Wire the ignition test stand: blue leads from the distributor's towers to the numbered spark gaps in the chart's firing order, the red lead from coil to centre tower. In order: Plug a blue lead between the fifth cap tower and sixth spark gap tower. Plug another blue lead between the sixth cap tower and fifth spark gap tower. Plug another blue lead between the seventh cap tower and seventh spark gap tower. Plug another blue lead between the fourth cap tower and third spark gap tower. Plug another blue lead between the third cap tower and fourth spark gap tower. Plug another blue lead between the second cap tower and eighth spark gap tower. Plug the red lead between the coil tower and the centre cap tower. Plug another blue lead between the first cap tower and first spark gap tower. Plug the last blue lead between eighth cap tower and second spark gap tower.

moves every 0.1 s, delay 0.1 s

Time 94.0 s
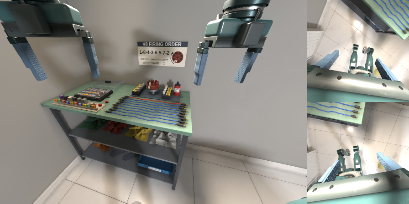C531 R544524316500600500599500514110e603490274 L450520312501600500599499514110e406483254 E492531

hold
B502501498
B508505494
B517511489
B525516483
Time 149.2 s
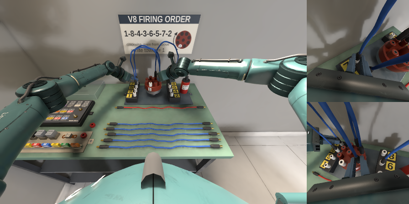C543 R510581390461563567587500550014e589531306 L470595410554563555571501429014e420549308 E500543

L500500500
hold
hold
R499500500500500500510 L500500500500500500510
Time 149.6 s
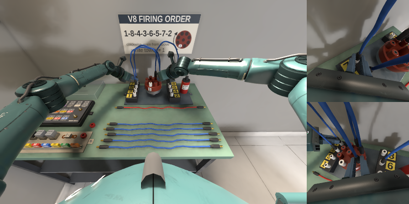C543 R510581390461564567587501550014e589531306 L470595410554564555571500429014e420549308 E500543

R499500500500500500505 L500500500500500500505
hold
hold
R503497497 L497498498
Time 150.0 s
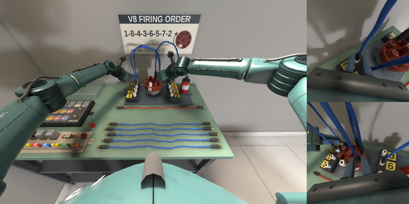C543 R510581390461564566587501550019e589531306 L470595410554564554571500429019e420549308 E500543

R506493491 L492494493
R509489485500499499500 L488490487499501501500e478486493
R512489481498497496500 L485488483498502504500
R515491479495495492500 L484488481497503508500
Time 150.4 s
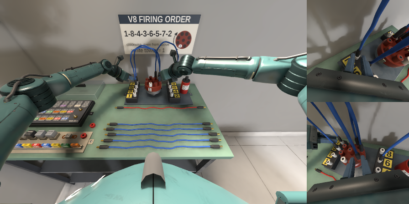C543 R512578386461564566586500550019e592530304 L467593407554564554570500429019e415547306 E500543

R517494478494493488500 L484491478495505512500
R518498478493492486508 L484492477494506514508
R519501477492492486500 L484493476494506515500
R519502478491492486500 L485494475494506515500
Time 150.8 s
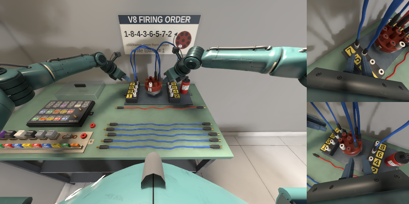C543 R520576376468576556580490560027e597524300 L459588396545577545564508423024e407538303 E500543

R519503478492491485500 L487495475494506515500
R519505479492491485500e502489495 L487496474494506515500
R520506479492492486500 L489497473494506515500e497480495
R520506479492492486500 L490498473493506515500e499481495
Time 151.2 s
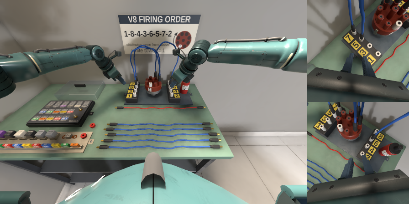C543 R529577366479588542568482571027e599519298 L453586385530589534554514417027e403529300 E500543

R520507480492492486500 L490499472493506515500e499483495
R520509481492492485500 L491501472494506515500
R520510481492492485500 L492502472494506515500
R519509481492492486500 L494502471494506515500
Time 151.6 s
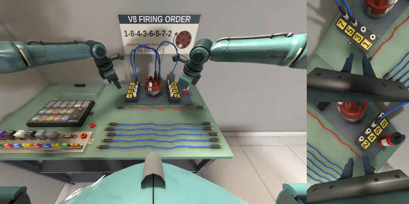C543 R537580358493595531556478580027e600516296 L450585374514596525544517412027e403522298 E500543

R520509481492492486500 L496503471494506514500
R520510482492491486500 L496504471493506514500
R520511482492491486500 L497506471493506515500e508489501
R520512482492492485500 L498506472494506515500e511488502
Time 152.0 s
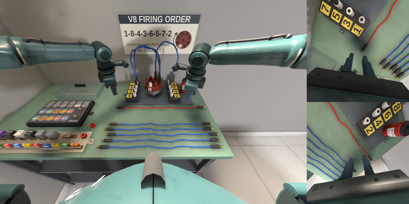C543 R546584349512597519538478590027e600515296 L447587360492599514531516406027e403517297 E500543

R520511483493492485500 L499507472494506515500e511490503
R520512483493492486500 L499508472494506515500e512493504
R520512483492492486500 L499509472494505515500e514494505
R520513483492492486500 L500510472494505515500
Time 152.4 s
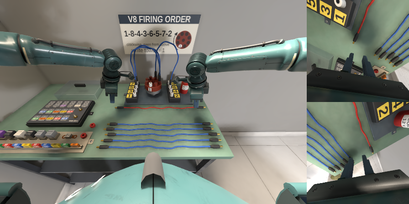C543 R555589342531594511522482596027e599515297 L447590348471595508519514403027e408513298 E500543

R520513485492492486500e492499505 L501511473493506515500
R520515485492492485500 L501514474493506515500
R519516486492491485500 L501515476494506514500
R518516487493492487500 L500516478494505513500
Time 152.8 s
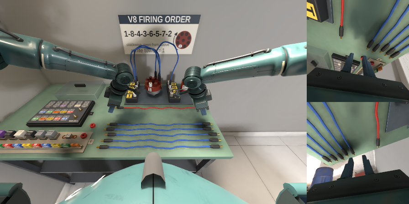C543 R564596335550586505507490599027e596515299 L447595336451587502508507401027e416512302 E500543

R516514490494493489500 L500515482495505512500
R512512493495495491500 L499514487496504509500
R508510495496497494500 L498512492497502506500
R506508497498498496500 L497510496499501504500
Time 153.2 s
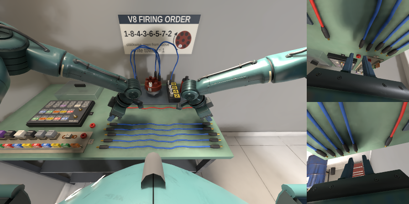C543 R570602331562578503496499600027e593518301 L447601329438578501500501400027e423515306 E500543

R504507499 L498507498
R502505500e503506500 L499505499
R501502500
hold
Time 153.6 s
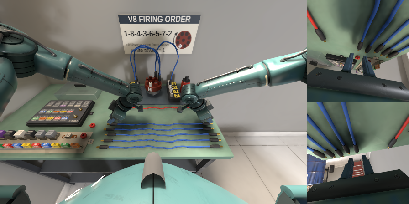C543 R571604330564576503495500600027e593520302 L446604329436576501500501400027e425517307 E500543

hold
hold
R501506502500502500500 L500506502499500500500
R501513504500504500500 L501513503e497517504
R501516503500504500500 L501517502499500499500
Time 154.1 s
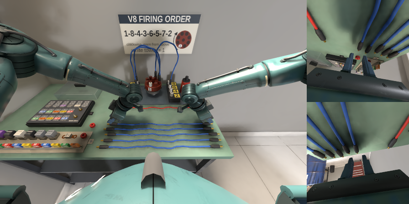C543 R572605331564577502496500600027e593521302 L446605329436577500500500400027e425518307 E500543

R500516501e501515503 L500517500
R500514500e503516502 L500513500
R500511500e503512501 L501511500
R500506501e503508500 L500507500
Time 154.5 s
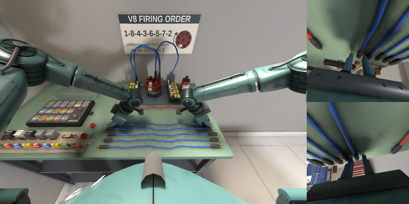C543 R572612331564576500500500600027e592527304 L447611329436577499500499400027e425525309 E500543

R500503500e501503500 L500504500
R500501500e500499500 L500501500
Re500499500
hold
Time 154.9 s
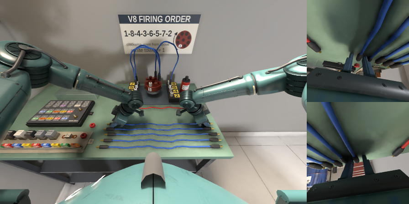C543 R572613331564576500500500600027e593529304 L447614329436577500500499400027e425526309 E500543

R500500500500500500473 L500500500500500500473
hold
hold
hold
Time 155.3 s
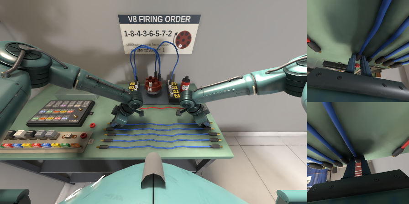C543 R572614331564576500500500600015e593529304 L447614329436577500500499400015e425526309 E500543

hold
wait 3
R499494501501501501500 L499494502500500499500
R497488503502503502500 L498488503501499498500
R497486504505506504500 L497486503501497494500
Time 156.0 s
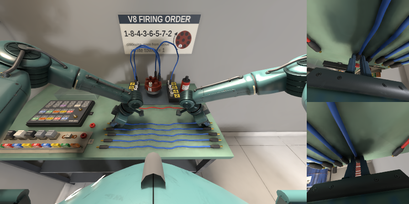C543 R572613331564577500500500600014e593529304 L447613330437577500500499400014e425525309 E500543

R497487504507509505500 L497487504502495491500
R496487504509511507500 L497487505502493489500
R495486506510513508500 L497485506503493488500
R493485507510514508500 L497485507503493487500
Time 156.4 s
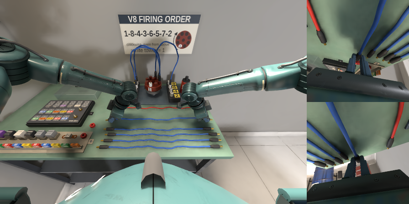C543 R570607333558581501513490599014e596526301 L445607332446584498507502400014e417522305 E500543

R492486507510514508500 L497485507503493487500
R492486508511514508500 L496486508502492487500
R492486509511514509500 L497486509502492486500
R490487509510514509500 L497487509503493487500
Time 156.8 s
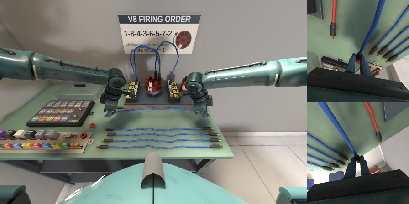C543 R567600337548588503535478591014e600524299 L444600335464593497518503402014e406519299 E500543

R490487509510514508500 L497487509503493487500
R490487510511514508500 L497487510503493487500e482499486
R489488510511514508500 L497487510503493487500e483499486
R488488510511513508500 L497488510503493487500e484502487
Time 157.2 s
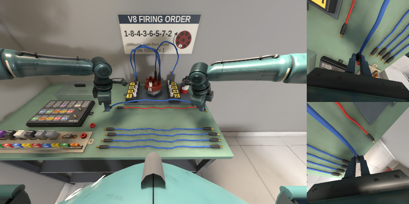C543 R563595341537592508556471577014e603522296 L443595339484599498530503405014e397519293 E500543

R488488510511513508500 L497489511503492486500
R487489511511514509500e500495498 L497489511503492486500
R487489512510514509500 L497489511502493487500
R486489512510514508500 L497489512502493487500
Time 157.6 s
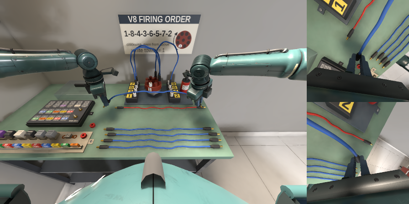C543 R557589345528595517574468558014e603520296 L441589343504600502541500409014e390521287 E500543

R486490512511514508500 L498489512503493487500
R485491512511514508500 L497490512503493487500
R485491512511514509500 L498490512503492487500
R484491512511513509500 L498491513503492487500
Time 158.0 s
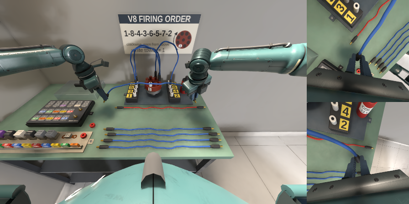C543 R551585350521594527588470536014e602519296 L440585349523597507550495413014e385524283 E500543

R484491512510513508500 L498491513503493487500
R483491513510514508500 L498492512503493486500e493504492
R481490513511514509500 L499493511503492486500e493505492
R478489513511514509500 L503494509503493487500
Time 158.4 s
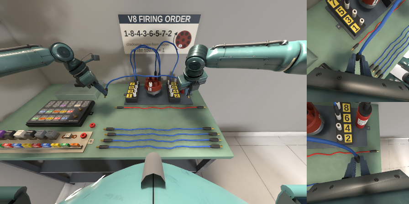C543 R544581356516591537597478513014e599519298 L439581354540590515558487419014e382527280 E500543

R474488513511514508500e482494509 L506496507503493487500
R469486513510513508500e475492511 L510499505503493487500
R466484513509512507500 L513501503502494488500
R461482515505507504500 L515502503501496493500
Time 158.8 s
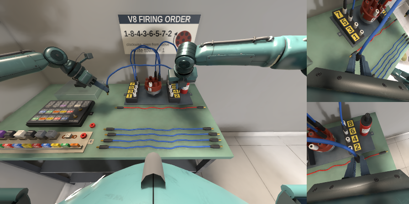C543 R533576362514586549599490490014e592517301 L442579357555580524563479425014e379530277 E500543

R456482520502502501500 L516501507
R453484524 L517500513
R454487526501500500500e448499510 L516499519501500500500
R456490531506500501500e450501506 L516498526506500500500
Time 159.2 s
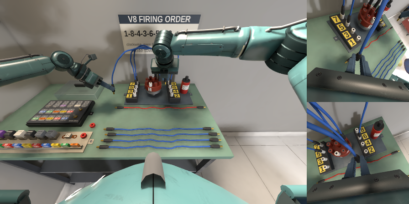C543 R514568370514585551598494483014e573516307 L448580361559576527564476427014e381531280 E500543

R459493537512499501500e453506504 L518498532511500500500
R471499545515499500500e459513504 L525501537514500500500
R483504550515499500500e466517503 L531504538515500500500
R495510546515499500500 L532510533514500500500
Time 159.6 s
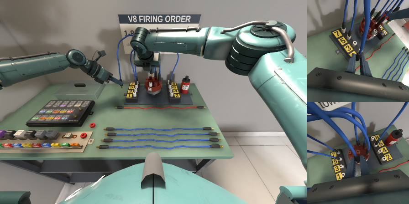C543 R497565385514577562598497482014e553518310 L457580374559572537564486424014e389532289 E500543

R502514538513499500500 L527513525513500499500
R505516526509500500500 L519515516508500499500
R503515516 L511515510504500500500
R502511509 L506511505
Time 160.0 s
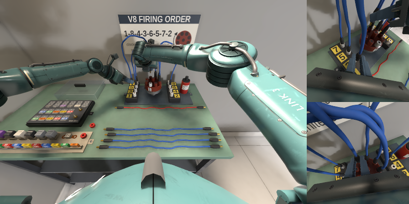C543 R496571401513565575598500482014e545527310 L468585385559565548564499423014e396537296 E500543

R502507505 L503507502
R501506501e500503500 L502506501e503499502
R500505500e500500499 L501505500
R500503500 L500502500
